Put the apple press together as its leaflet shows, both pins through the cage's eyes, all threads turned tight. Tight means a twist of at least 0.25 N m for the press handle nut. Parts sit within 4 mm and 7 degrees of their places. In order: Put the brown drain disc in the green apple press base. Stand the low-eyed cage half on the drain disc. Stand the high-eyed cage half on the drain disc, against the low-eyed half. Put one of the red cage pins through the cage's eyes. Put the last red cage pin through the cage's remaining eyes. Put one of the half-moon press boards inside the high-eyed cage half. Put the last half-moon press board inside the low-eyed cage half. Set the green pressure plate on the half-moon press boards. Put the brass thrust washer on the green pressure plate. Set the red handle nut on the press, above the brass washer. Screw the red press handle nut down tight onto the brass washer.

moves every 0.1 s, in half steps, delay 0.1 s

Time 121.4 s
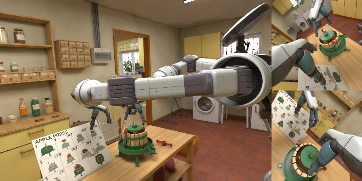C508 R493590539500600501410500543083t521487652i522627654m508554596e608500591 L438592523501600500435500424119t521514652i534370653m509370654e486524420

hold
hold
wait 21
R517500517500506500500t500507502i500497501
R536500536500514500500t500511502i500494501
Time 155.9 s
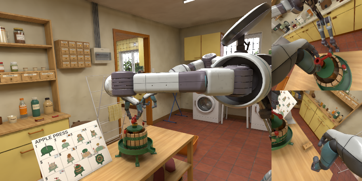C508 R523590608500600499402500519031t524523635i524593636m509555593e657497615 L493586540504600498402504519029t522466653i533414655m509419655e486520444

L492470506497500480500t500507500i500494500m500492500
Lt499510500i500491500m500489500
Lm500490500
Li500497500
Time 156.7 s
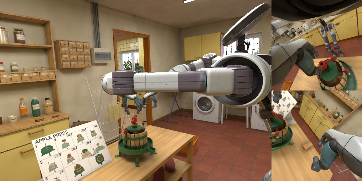C508 R523590608500600499402500519031t524523635i524593636m509555593e657497615 L492578541516599497403517519048t521476653i533407655m509408654e486519447

hold
hold
hold
Lt504499500i501497500
Lt533482498i502477499m501487503
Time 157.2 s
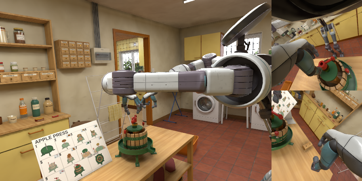C508 R523590608500600499402500519031t524523635i524593636m509555593e657497615 L492578541516599497403517519048t521476653i533407655m509408654e486519447

Lt559457484i503447489m500461503
Lt560433464i503431474m499431491
Lt528423448i502443468m497424472
Lt491434451i501471478m497447471
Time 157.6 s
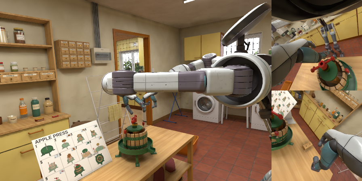C508 R523590608500600499402500519031t524523635i524593636m509555593e657497615 L492578541516599497403517519056t590424630i537344638m508351654e486519447

Lt481462472i500488488
Lt489488493i499501501m499500500
Lt498508507i492524521m499527518
Lt494525516i488565536m499583522
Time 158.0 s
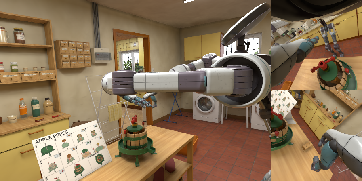C508 R523590608500600499402500519031t524523635i524593636m509555593e657497615 L492578541516599497403517519032t577375593i537327624m506318633e486519447

Lt481541515i490596528m502617481
Lt465552503i497584510m503595447
Lt463546492i500547498m505544448
Lt474531491i500515497
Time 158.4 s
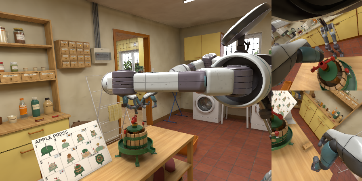C508 R523590608500600499402500519031t524523635i524593636m509555593e657497615 L492578541516599497403517519000t550422608i526428657m508442610e486519447

Li500505499m500503492
Lt491504495i500503498m500500494
L494504504t497501497i500503499
L481510509i501503499
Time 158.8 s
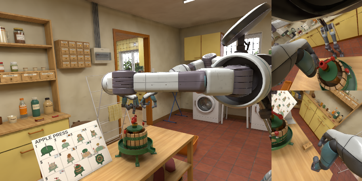C508 R523590608500600499402500519031t524523635i524593636m509555593e657497615 L492578541516599497403517519000t531445601i526439654m508446594e486519447

L469520518498500498500i501504499
L459532524
L463542524i499500500e508516542
L483546519i499499501e506514528
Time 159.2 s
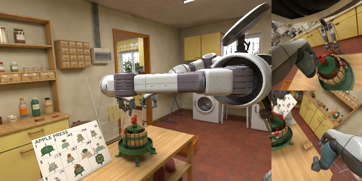C508 R523590608500600499402500519031t524523635i524593636m509555593e657497615 L485584545518598496404518519000t530445600i526442653m509445593e487522454

L505538516i500500501
L519520517
L535508518i500501500
L557502515i500499501
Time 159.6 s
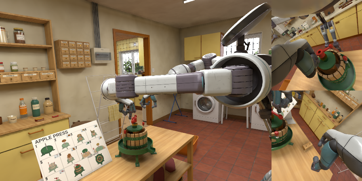C508 R523590608500600499402500519031t524523635i524593636m509555593e657497616 L486590549517598496403518519000t529445600i526442653m509445593e488525459

L568502502e495494476
L565500476i500499500e491492453
L551498449i500499500e488494433
L526500429e488498421
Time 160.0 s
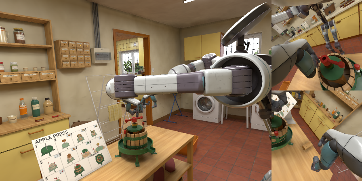C508 R523590608500600499402500519031t524523635i524593636m509555593e657497615 L500591547516599496403517519000t529446600i526441653m509445593e487524454

L494500426i499498501e492498425
L464500434i499497501e495500440
L442502455i499499500e498500468
L429504482e500502502
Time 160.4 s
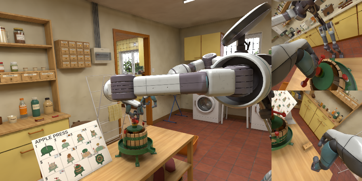C508 R523590608500600499402500519031t524523635i524593636m509555593e657497615 L497591533517599497403517519000t529446600i525438654m509445593e485523439

L429502514e504502532
L440502543i500499500e506504564
L464502564e510504581
L494502574i499499501e514504581
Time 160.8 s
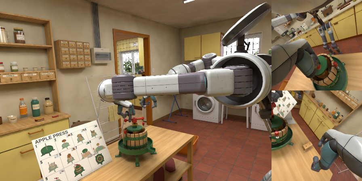C508 R523590608500600499402500519031t524523635i524593636m509555593e657497615 L483591537518598497404519519000t529446600i525437654m509445593e486524445

L524500571500500502500i501505499e512502565
L551500557i501506498e508500538
L566504530i501506498e502500506
L572498500e495496474
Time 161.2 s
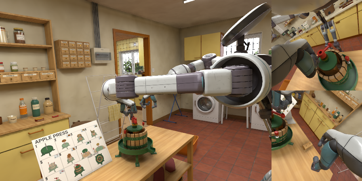C508 R523590608500600499402500519031t524523635i524593636m509555593e657497616 L490592550518598496403518519000t529446600i526443653m509445593e488525459

L566498470e489496449
L549502445i499498501e488500431
L520502431e488500423
L488498427i500499500e492496427
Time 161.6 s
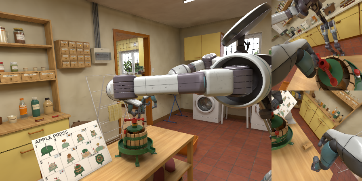C508 R524590608500600499402500519031t524523635i524593636m509555593e657497616 L502592543516599496403517519000t529446600i526441653m509445593e486525450

L463504436e495500446
L438502459e500500470
L429502486i499499500e499502510
L429502518e504504540
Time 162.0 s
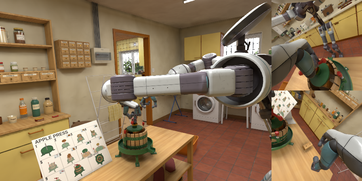C508 R523590608500600500402500519031t524523635i524593636m509555593e657497615 L492592531518598497403518519000t529446600i526441653m509445593e485524438

L443504547e508506565
L466502568i499499500e512504581
L498502574e514504577
L528502570i499498501e513502563
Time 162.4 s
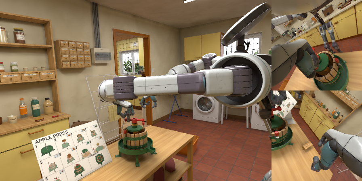C508 R523590608500600499402500519031t524523635i524593636m509555593e657497615 L482592541518598497404519519000t529446600i526441653m509445593e487525450

L551498553e508498534
L569500526i499499500e500498502
L572500496e494498472
L564500467i500501500e489496445
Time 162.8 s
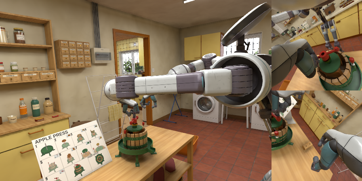C508 R523590608500600499402500519031t524523635i524593636m509555593e657497615 L494593550517598496403518519000t529446600i526441653m509445593e488526458

L543498444e488496429
L516502427i500501500e488500421
L486500427i499498501e492498429
L457502438i499498501e495500448
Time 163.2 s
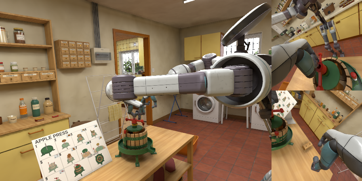C508 R523590608500600499402500519031t524523635i524593636m509555593e657497616 L501593538517599497403517519000t529446600i526441653m509445593e486525445

L438502463e499500478
L428504490
L431502522
L447504549i500502499
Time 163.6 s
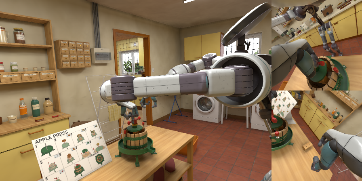C508 R523589608500600500402500519031t524523635i524593636m509555593e657497615 L488593532518598497403518519000t529446600i526439654m509445593e485525439

L472504569e512502579
L500502576e514498579
L530500568i500499500e513498557
L555498549e506498530
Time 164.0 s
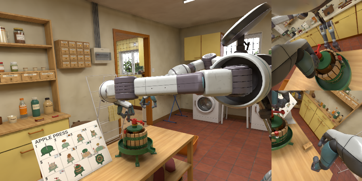C508 R523590608500600499402500519031t524523635i524593636m509555593e657497615 L484594546518598496404519519000t529446600i526441653m509445593e487526455

L569498522i499498501e498496498
L573500492e492498467
L562500463e489498443
L541498440e488496427
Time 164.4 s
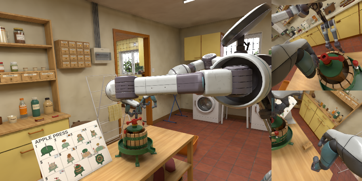C508 R523590608500600499402500519031t524523635i524593636m509555593e657497616 L498594549517599496403517519000t529446600i526441653m509445593e488526456

L514500429e490498423
L482502427e492500431
L459502440e495500450
L450502461e497502476
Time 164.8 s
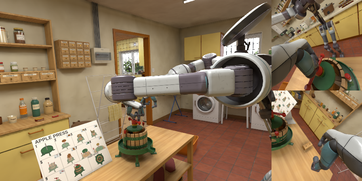C508 R523590608500600499402500519031t524523635i524593636m509555593e657497615 L499594534517599497403517519000t529446600i526440654m509445593e485525441

L453502483e500500496
L460502498
L470502504i500501500
L478502507
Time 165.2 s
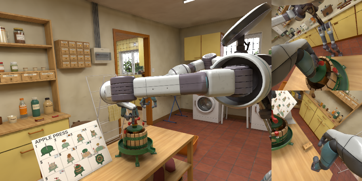C508 R523590608500600499402500519031t524523635i524593636m509555593e657497616 L490594531518598497403518519000t529446600i526439654m509445593e485525439

L484500507
L488500507
L492500506i500503499
Li500503499
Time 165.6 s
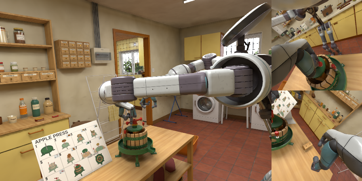C508 R523590608500600499402500519031t524523635i524593636m509555593e657497616 L486594532518598496404518519000t529446600i525437655m509445593e485526441

hold
Li501505499
hold
Li501506498
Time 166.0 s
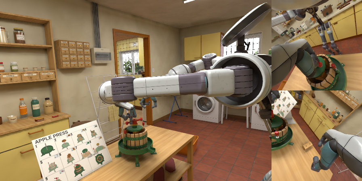C508 R523590608500600499402500519031t524523635i524593636m509555593e657497616 L486594532518598496403518519000t529446600i526438654m509445593e486526442

hold
hold
L496498506
L492498508i500503499
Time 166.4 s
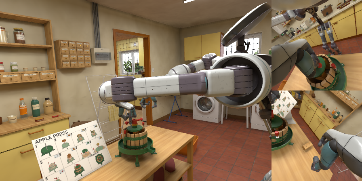C508 R523590608500600499402500519031t524523635i524593636m509555593e657497616 L486594532517598496403518519000t529446600i526441654m509445593e485526442

L489500509
L489500509
L491500512
L491500512
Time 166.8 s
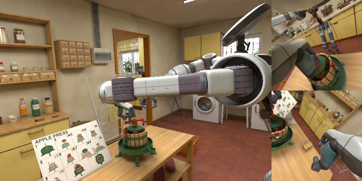C508 R523590608500600499402500519031t524523635i524593636m509555593e657497616 L484594534518598496403518519000t529446600i526439654m509445593e486526444

L493500510i501506498
L496500508
hold
Li501508497
L500500504
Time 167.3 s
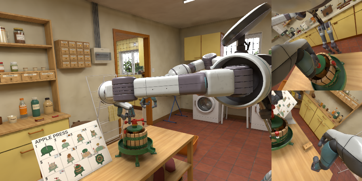C508 R523590608500600500402500519031t524523635i524593636m509555593e657497616 L484594535518598496403518519000t529446600i526438654m509445593e486526445

L512496493i501509497
L523486481i501509497e496486468
L521452481i501505498e498472466
L509418482i500499500e497464474
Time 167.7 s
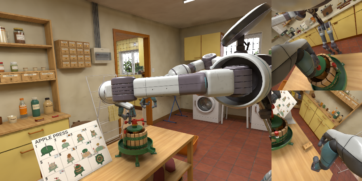C508 R523590608500600499402500519031t524523635i524593636m509555593e657497616 L486593533517598496403518519000t529446600i526443653m509445593e485525442

L488404465i500498501e498462464
L471414440e499468448
L458424426i499498501e502472436
L458438426e503478440
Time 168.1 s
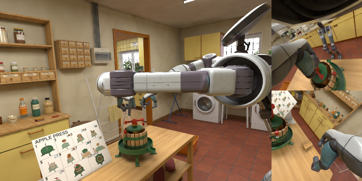C508 R524590608500600499402500519031t524523635i524593636m509555593e657497616 L485575525517599497403517519000t529446600i526441653m509445593e485517433

L467458440e502486458
L478472463
L491486483
hold
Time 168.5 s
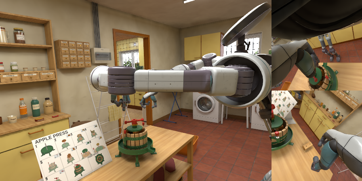C508 R523590608500600499402500519031t524523635i524593636m509555593e657497615 L477564512517598497403518519000t529446600i526440654m509445593e485514423

hold
hold
hold
hold
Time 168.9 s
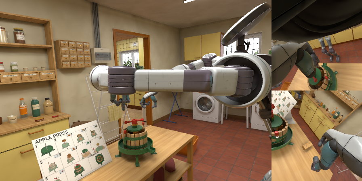C508 R523590608500600499402500519031t524523635i524593636m509555593e657497615 L477564512517598496403518519000t529446600i526440654m509445593e486514423

Lt500499503i500497501m500500501
Lt499501518i499480505m499499514
Lt496520545i500455505m498486539
Lt493555549i502442499m497450555
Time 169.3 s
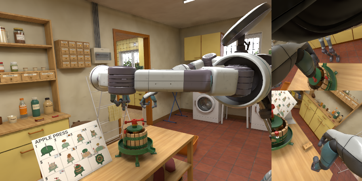C508 R523590608500600499402500519031t524523635i524593636m509555593e657497615 L477564512517598496403518519000t529445605i525433656m508446597e486514423

Lt494562532i505456497m498435545
Lt497546508i504471495m499448520
Lt499522498m500472502
Li501493498m500485499
